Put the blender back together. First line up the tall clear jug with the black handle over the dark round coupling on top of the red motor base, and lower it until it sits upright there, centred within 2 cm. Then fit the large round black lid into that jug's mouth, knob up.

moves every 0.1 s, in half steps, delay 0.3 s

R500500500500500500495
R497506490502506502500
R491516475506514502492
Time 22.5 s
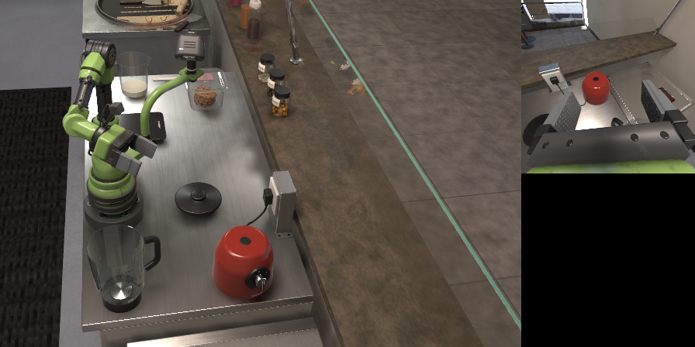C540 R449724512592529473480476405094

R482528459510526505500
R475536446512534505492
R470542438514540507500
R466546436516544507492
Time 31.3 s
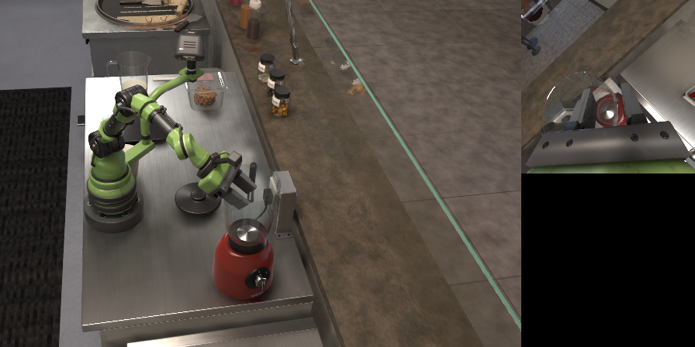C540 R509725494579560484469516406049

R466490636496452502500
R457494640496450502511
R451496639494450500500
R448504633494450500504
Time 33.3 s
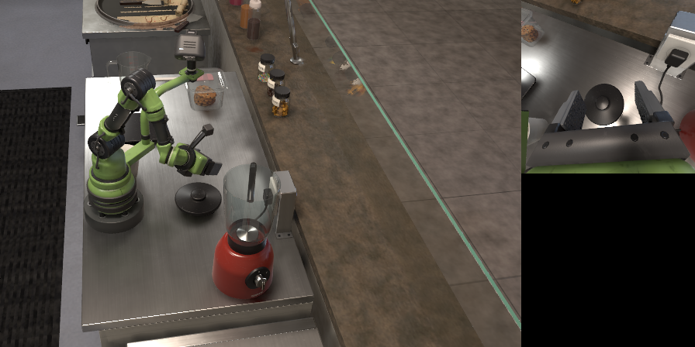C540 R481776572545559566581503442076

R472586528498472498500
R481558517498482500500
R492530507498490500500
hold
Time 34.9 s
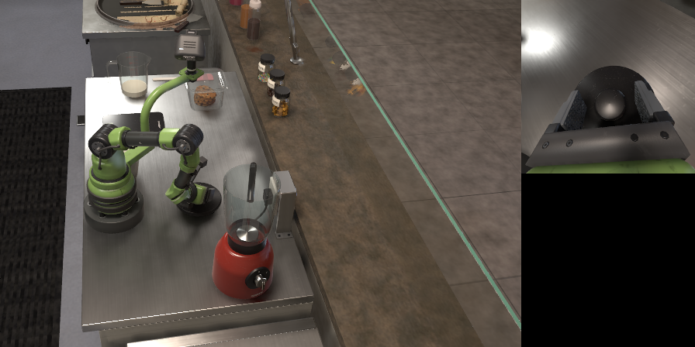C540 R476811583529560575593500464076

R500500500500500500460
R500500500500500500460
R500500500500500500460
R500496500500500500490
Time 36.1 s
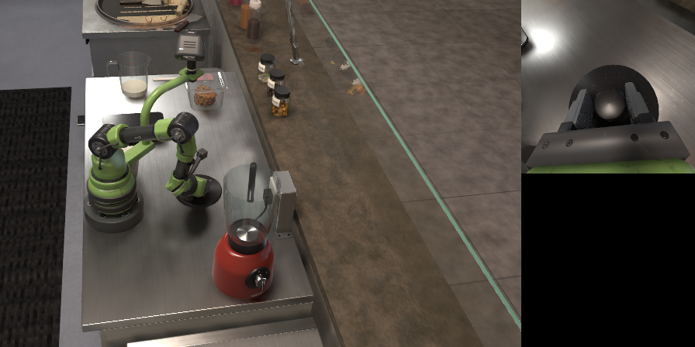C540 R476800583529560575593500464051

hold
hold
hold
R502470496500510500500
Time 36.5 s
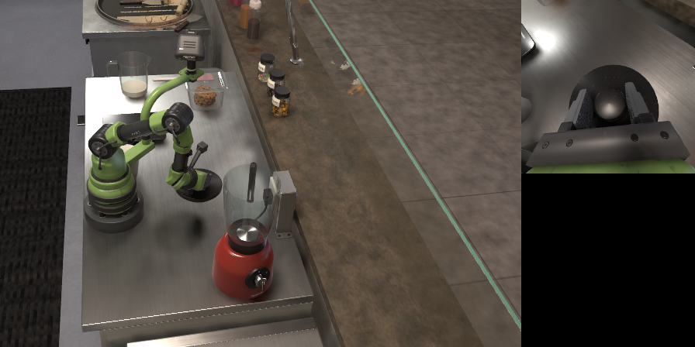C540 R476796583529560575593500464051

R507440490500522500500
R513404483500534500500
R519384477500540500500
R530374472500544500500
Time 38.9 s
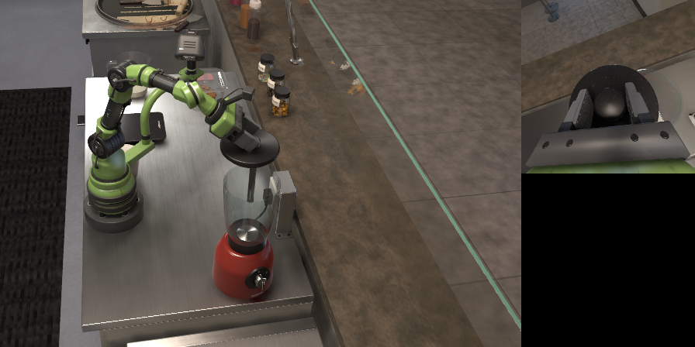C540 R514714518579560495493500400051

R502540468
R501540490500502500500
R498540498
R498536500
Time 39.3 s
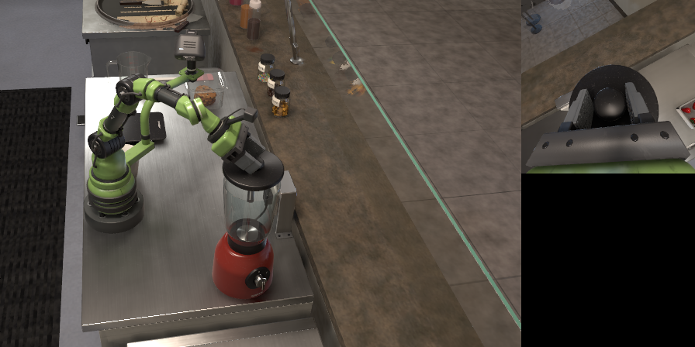C540 R515718508579560487484500401051

R500532500
R500522500
hold
hold
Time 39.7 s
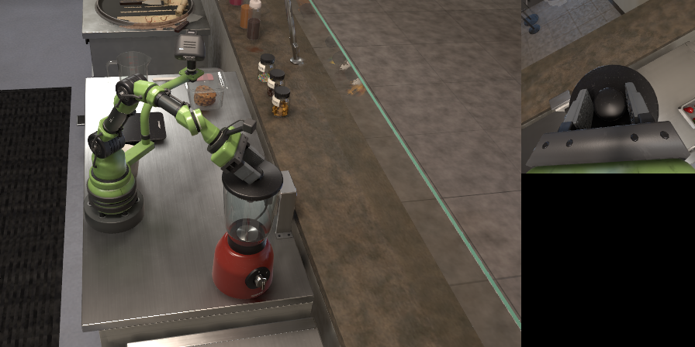C540 R515725507579560487484500401051

hold
R500506500500500502524
hold
hold
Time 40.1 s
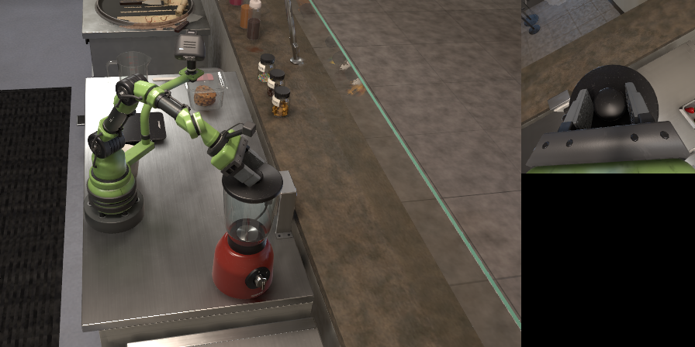C540 R515726507579560487484500401051

hold
R498500502500500500505
R488482503
R474462506500500500503
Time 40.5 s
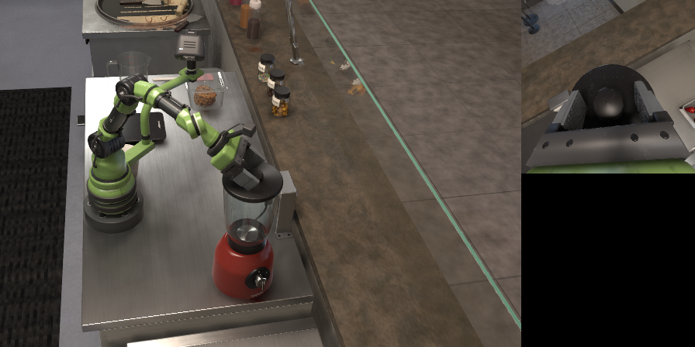C540 R515726507579560487484500401080

R447444509
R425442513
R409448514
R407458516
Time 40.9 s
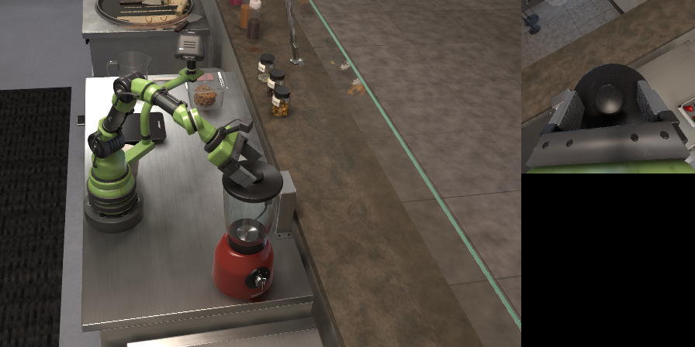C540 R509720508579560487484500401083

R421468513
R441478510500500502503
R466488506
hold
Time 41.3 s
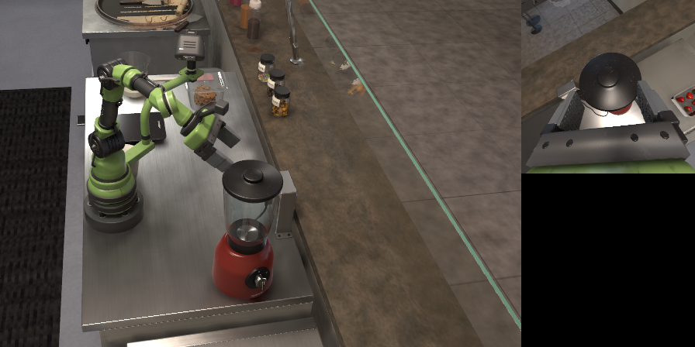C540 R496713510579560487484500401083

hold
hold
hold
hold
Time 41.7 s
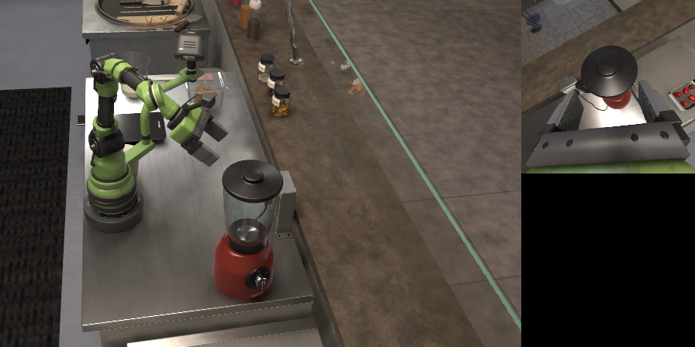C540 R492711511579561487484500401086

hold
hold
hold
hold
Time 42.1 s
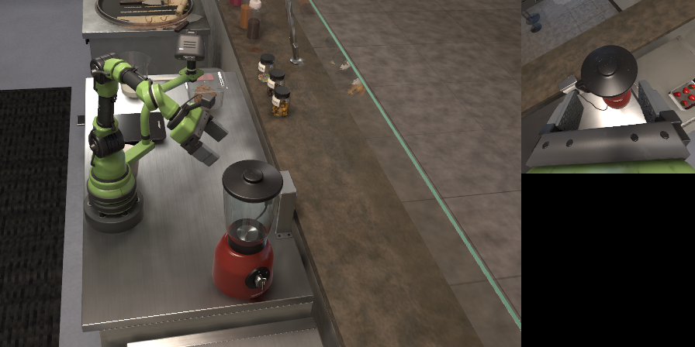C540 R492711511578561487484500401086

hold
hold
hold
hold
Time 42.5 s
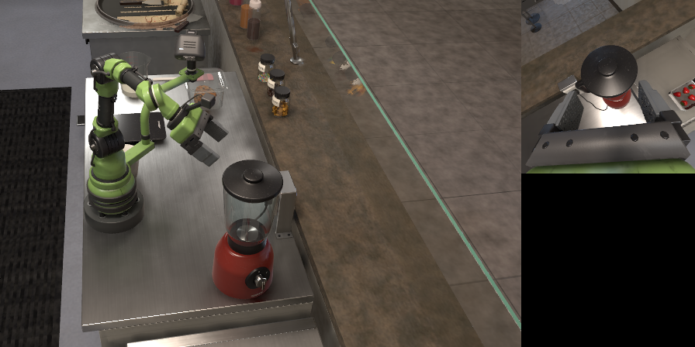C540 R492711511578561487484500401086

hold
hold
hold
hold
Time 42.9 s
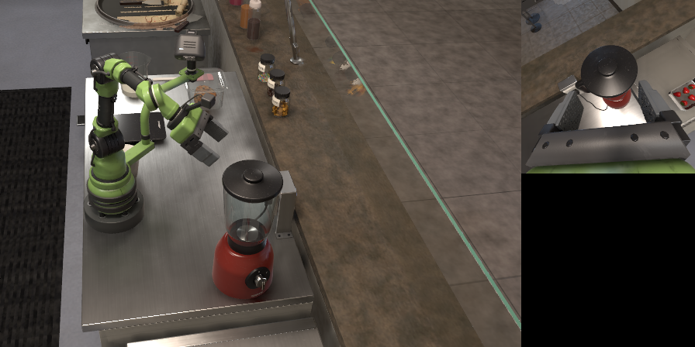C540 R492711511578561487484500401086

hold
hold
hold
hold
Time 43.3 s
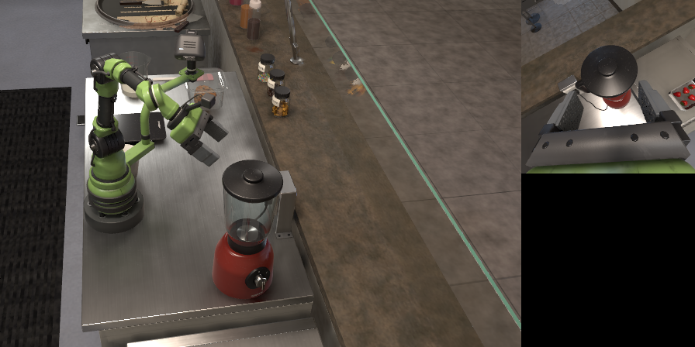C540 R492711511578561487484500401086

done
